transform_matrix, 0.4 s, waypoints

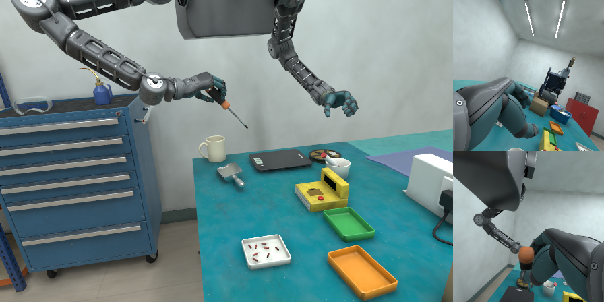R 127 -119 1049, -35 70 -63, 30 72 63, 26, tips 15 27 124, 21 67 125, 4 68 126, -12 62 122. L 291 257 968, 56 -73 -39, -82 -42 -40, 44, tips 14 -17 124, 21 -76 126, 4 -76 126, -13 -77 121. Base. Camera 984 -450 1196, -86 36 -35, 41 91 -6
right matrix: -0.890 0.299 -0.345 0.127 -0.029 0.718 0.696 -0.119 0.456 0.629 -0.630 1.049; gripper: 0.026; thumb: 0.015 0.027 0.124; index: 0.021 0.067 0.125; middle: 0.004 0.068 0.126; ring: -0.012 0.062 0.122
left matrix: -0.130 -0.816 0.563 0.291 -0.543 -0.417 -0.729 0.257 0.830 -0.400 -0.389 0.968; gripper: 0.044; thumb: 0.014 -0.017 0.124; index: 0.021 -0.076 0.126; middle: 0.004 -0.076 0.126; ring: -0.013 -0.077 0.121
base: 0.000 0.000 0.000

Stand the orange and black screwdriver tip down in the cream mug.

right matrix: -0.641 0.495 -0.586 0.052 0.133 0.824 0.550 -0.119 0.756 0.275 -0.594 1.036; gripper: 0.011; thumb: 0.018 0.056 0.113; index: 0.020 0.049 0.119; middle: 0.004 0.057 0.121; ring: -0.012 0.061 0.122
left gripper: 0.045; thumb: 0.015 -0.016 0.124; middle: 0.004 -0.076 0.125; ring: -0.013 -0.076 0.121
